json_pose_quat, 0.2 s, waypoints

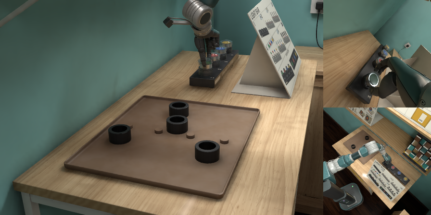R 4 -677 91, -15 6 -99, -90 -41 11, 43, tips 14 14 124, 24 72 125, 6 71 125, -10 43 55, -22 42 51. Base. Camera 1167 63 494, -71 -58 -39, -62 78 -3
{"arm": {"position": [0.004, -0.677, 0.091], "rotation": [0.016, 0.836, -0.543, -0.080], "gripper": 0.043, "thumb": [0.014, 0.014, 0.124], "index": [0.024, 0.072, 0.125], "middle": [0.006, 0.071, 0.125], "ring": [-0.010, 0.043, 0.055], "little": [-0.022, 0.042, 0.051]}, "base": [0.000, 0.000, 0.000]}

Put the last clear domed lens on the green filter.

{"arm": {"position": [0.003, -0.676, 0.090], "rotation": [0.021, 0.835, -0.542, -0.096], "gripper": 0.028, "thumb": [0.015, 0.030, 0.122], "index": [0.023, 0.062, 0.124], "middle": [0.006, 0.065, 0.123], "ring": [-0.011, 0.044, 0.055], "little": [-0.021, 0.042, 0.051]}}
